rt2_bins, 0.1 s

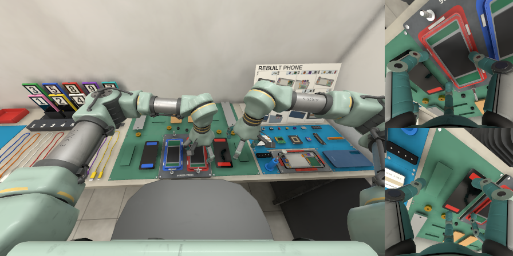R 406 -197 69, 0 0 -100, -3 100 0, 99, tips 0 -58 147, 50 29 146, -50 29 147. L 405 -41 34, 0 -4 -100, -4 100 -4, 88, tips 0 52 146, 45 -26 147, -45 -26 147. Base. Head 0 48. Camera 105 -2 517, 67 0 -75, 0 -100 0

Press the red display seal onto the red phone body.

0 128 128 128 128 128 128 77 128 128 128 128 128 128 128 128 128 126 127 132 130 128 128 97 128 128 128 128 128 128 128 128 128 128 128 128 128 128
